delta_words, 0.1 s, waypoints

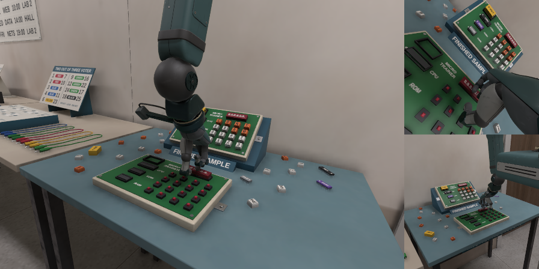R -8 233 436, -1 99 -17, 47 15 87, 17, tips 17 24 106, 17 69 108, 6 43 74. Base. Camera 272, 2 29 96, 100 -5 0

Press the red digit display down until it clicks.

R down 12 tipaway 0 open 1t499499500i500500500m500500500 B500500500
